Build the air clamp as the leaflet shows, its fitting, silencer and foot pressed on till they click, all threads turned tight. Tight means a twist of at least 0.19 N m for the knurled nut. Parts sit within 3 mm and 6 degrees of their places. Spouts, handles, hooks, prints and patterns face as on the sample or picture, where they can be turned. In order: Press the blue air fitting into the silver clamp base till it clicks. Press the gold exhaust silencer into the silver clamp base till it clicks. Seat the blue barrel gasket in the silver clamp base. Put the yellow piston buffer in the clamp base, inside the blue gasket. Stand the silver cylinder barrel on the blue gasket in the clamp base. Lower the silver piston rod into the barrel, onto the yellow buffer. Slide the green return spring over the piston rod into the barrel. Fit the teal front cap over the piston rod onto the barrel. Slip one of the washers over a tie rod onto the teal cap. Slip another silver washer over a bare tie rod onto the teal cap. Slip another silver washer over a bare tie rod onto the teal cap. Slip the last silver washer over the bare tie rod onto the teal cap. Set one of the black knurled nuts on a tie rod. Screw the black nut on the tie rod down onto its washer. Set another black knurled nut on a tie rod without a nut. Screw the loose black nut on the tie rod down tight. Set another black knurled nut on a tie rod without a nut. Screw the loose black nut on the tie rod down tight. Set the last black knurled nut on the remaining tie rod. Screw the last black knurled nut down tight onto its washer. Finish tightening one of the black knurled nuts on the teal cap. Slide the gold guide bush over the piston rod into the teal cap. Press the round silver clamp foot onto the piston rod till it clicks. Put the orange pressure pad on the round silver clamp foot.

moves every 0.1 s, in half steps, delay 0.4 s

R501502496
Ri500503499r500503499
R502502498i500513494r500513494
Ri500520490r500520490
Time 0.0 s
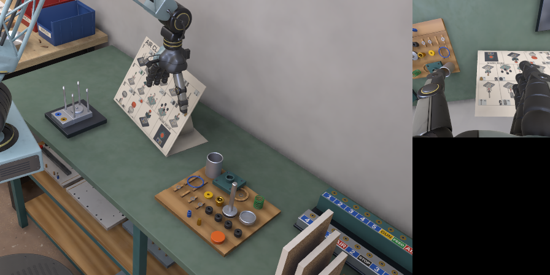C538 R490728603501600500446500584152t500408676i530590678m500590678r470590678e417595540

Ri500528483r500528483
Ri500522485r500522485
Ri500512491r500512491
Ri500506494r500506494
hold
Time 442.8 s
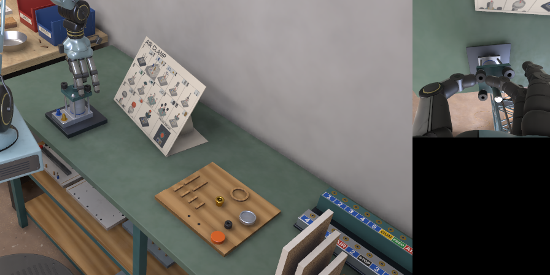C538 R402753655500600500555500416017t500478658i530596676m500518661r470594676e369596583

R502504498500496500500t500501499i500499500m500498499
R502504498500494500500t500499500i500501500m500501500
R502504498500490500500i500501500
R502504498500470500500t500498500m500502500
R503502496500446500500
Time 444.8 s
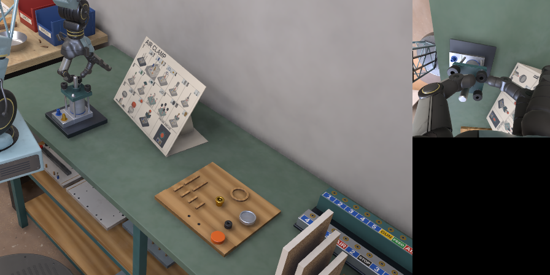C538 R402754655500600500563500578021t500477658i530624657m500521660r470623659e384595578

R503502496500502500500t500505500m500495500
R503502496500514500500t500500499m500498499
R503502496500540502500t500501498i500498502m500495497r500497503
R503504496500566502500i500496503r500495505
R503504496500586500500t500503499m500494497
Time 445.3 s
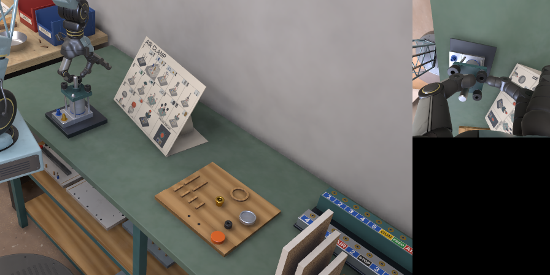C538 R401753655500600500563500578019t500478658i530624657m500520661r470625657e384595578

R501502496500596500500i500497503m500493497
R501502496500600500500t500504499i500495504
R503502496500602500500i500494505m500492497r500498501
R503502496500602500500t500504498i500495503m500491496r500498502
R503502496500600500500t500505498i500496503m500491496r500496503
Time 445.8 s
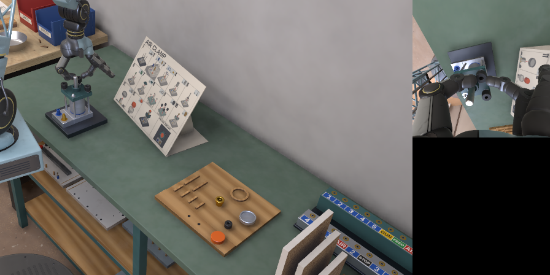C538 R402754655500600500592500538017t500479657i530620660m500519660r470621661e381595579

R503502496500600500500t500506497i500496503m500490495r500494504e448518544
R503502496498600500500i500496503m500489495r500496503
R503502496498592500500t500507497r500496503
R503502496500558498500t500508496i500497502m500488494r500495503
R505502497500522498500i500497502m500487493r500496503
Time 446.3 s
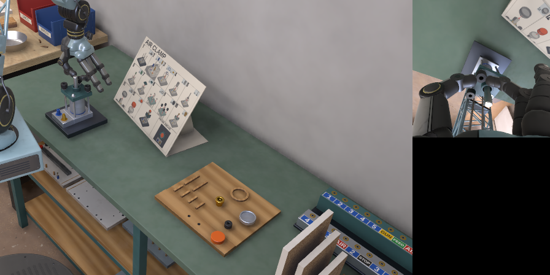C538 R401753655499600500588501452016t500479658i530614665m500519660r470617663e375595581

Rt500509496i500497502m500486493r500496502
Rm500485492r500496502
Rt500509495i500498501r500497502
R505504497t500505498i500499500m500493497r500501500
R503504496500496500500t500500499i500501499m500500499r500503499
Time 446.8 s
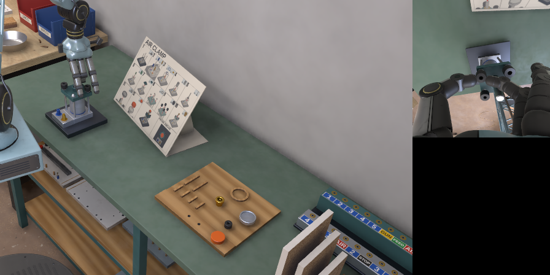C538 R401753656500600500551500414016t500479658i530609669m500518660r470610668e368596583

R503504496500478500500t500499500i500502499m500501500
R503504496500452502500
R505502497500426502500t500498500m500502500
R505502497500410500500t500498500m500503500
R502502498500402500500i500501500r500501499
R502502498500398500500i500506496r500505496
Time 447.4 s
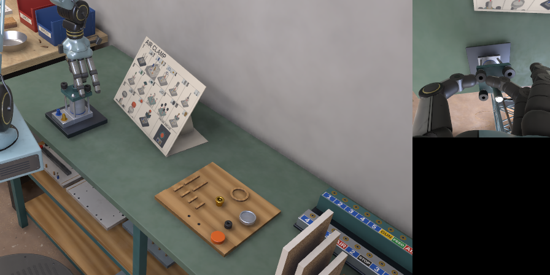C538 R401754655500600500559500420017t500478658i530609669m500519660r470610669e368596583

R502502498502398502500i500510493r500509493
R502502498502400502500i500510492r500511491
R502500498500400502500i500510491r500509493
R504500499500400500500i500508493r500506495
R504502499500400500500r500504497
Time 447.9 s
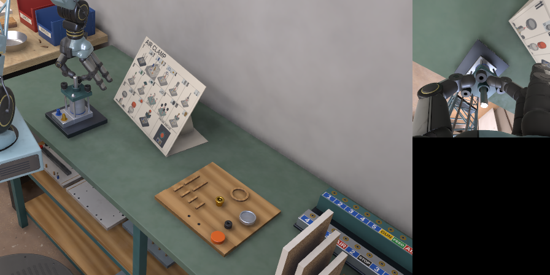C538 R402754655501600500599499489022t500476658i530613667m500522660r470612667e375595581

R503502496502418500500i500503497
R503500496500454502500i500505496r500502498
R503500496500486502500r500501499
R502502498m500499500
hold
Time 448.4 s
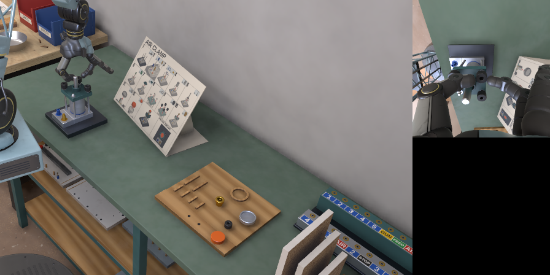C538 R402754655501600500572500570022t500476658i530621660m500522660r470623658e382595579

Ri500502498
hold
Rt500503500
R502502498500502500500t500505500
R502502498500516500500i500502498
R503502496500542500500t500504500
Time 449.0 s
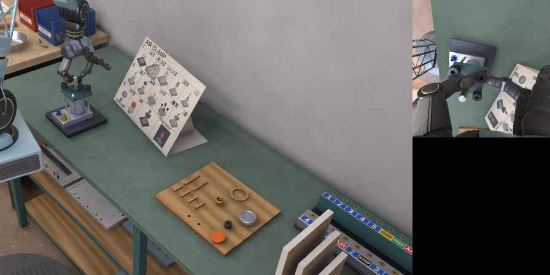C538 R401754655500600500563500578022t500476658i530623658m500522660r470625657e384595578

R503502496500568500500t500500499i500501499m500495498r500499501
R502502498500588500500t500501498i500499500m500494497r500496503
R502502498500598500500t500502498i500499501m500493497r500495504
R502502498500600500500t500502499i500499501m500495498r500495504
R502502498500600500500t500503499m500494498r500494505
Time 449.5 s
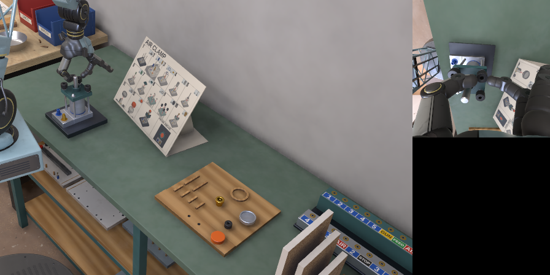C538 R401754655500600500576500564018t500480658i530622659m500521660r470625657e383595579

R502502498500600500500i500499500r500494505
R502502498500600500500t500505498i500499501m500493497r500495504
R502502498500600500500i500499501m500492497
R505502497500602500500t500506497i500496503m500491496r500498501
R505502497500590500500t500507497i500498502m500490496r500498501
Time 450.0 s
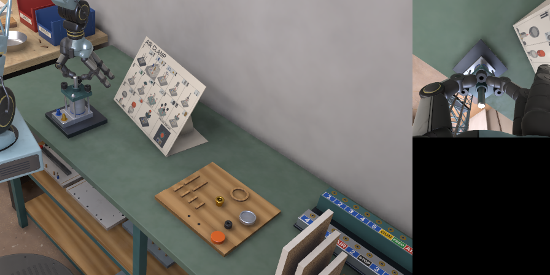C538 R401754655500600500599500484017t500479658i530619662m500519660r470617663e377595581

R505502497498554500500t500508496m500490495r500497502
Ri500498501m500489495r500497502
Rt500509495i500498501r500496502
Ri500497502m500488494r500496502
Ri500496503
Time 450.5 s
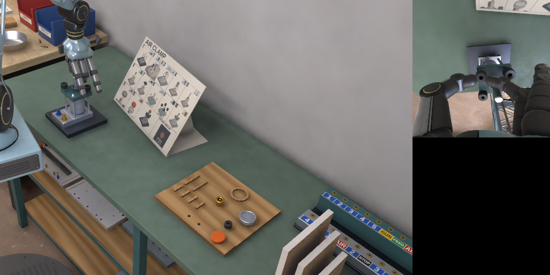C538 R401754655500600500554501416016t500479658i530616664m500519660r470612667e370596583

Rt500504498i500498501m500495497r500501500
R505502497500494500500t500499500i500501499m500501500r500502499
R505504497500474500500r500502499
R505504497500448500500t500499500
R504502499500424500500t500499500m500502500
R502502498502408500500t500498500m500502500
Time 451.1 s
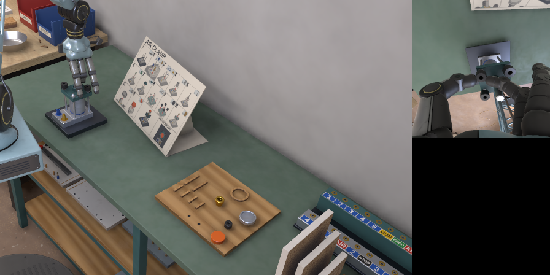C538 R401754655500600500551500414016t500479658i530611667m500518660r470608669e368596584

R502502498502400502500m500502500
R503502496500400502500t500499500i500505496r500507495
R502500498500400500500i500508494r500511492
R502500498500400500500i500509493r500512491
R502502498500398502500r500508493
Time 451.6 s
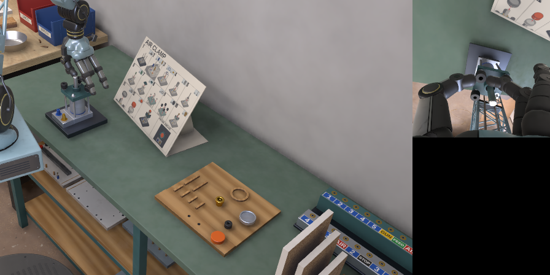C538 R402754655500600500586500448019t500477658i530614666m500520660r470610668e373595582

R505502497500398502500i500504497r500505496
R505502497502400502500
R502500498502422500500r500502499
R502500498500460500500
R502502498500488500500
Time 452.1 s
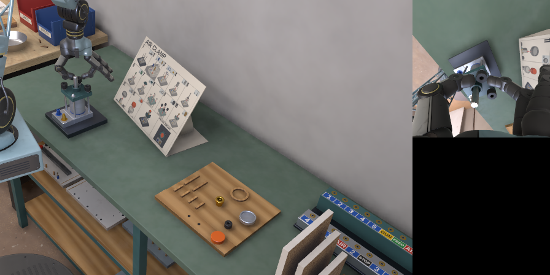C538 R401754655500600500594500535022t500476658i530622659m500521660r470621660e380595580

hold
Rr500501499
R503500496500502502500t500502500m500498500
Rt500505500m500495500
R502502498500508500500m500498500
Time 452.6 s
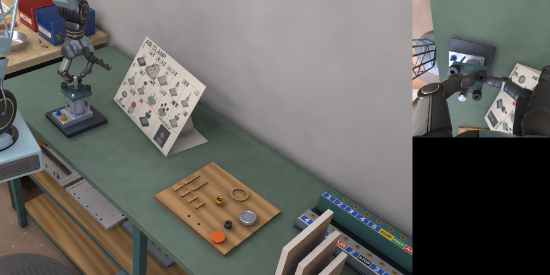C538 R402754655501600500562500578022t500476658i530625657m500521660r470624658e385595578

R502502498500532500500t500504500m500500499
R501502496500558500500t500501498i500499501m500495497r500501499
R503502496500582500500i500498502m500494497r500499500
R502502498500594500500t500501498i500497503m500493497r500498501
R502502498500600500500t500502499i500496503r500498501
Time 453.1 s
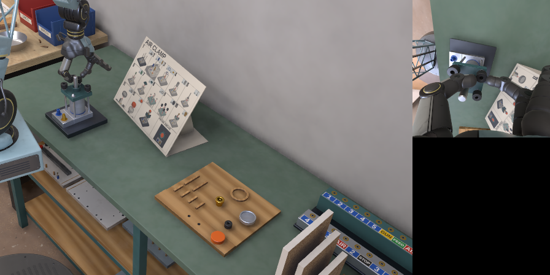C538 R402754656500600500564500577018t500479658i530625657m500520661r470623659e385595578

R502502498500600500500t500503499i500496503m500493498
R502502498500600500500t500504498i500497503m500492497r500502498e450518543
R502502498500602500500t500505498i500494505m500491497r500503498
R502502498500602500500t500506497i500494505m500491496
R502502498500600500500t500507497i500496503m500490495r500503498
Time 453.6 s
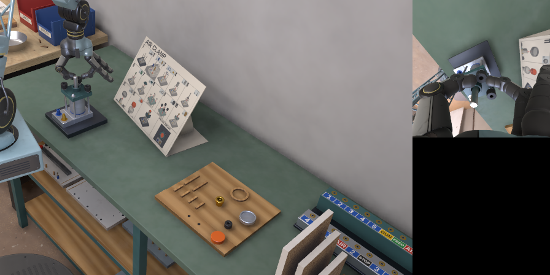C538 R402754655500600500598500518017t500479657i530621660m500519660r470616664e379595580

R504502499500598500500m500489495
R504502499500568500500
R505502497500530500500t500508496i500498501m500487494r500499501
hold
Rt500510495i500496502m500486493r500498501
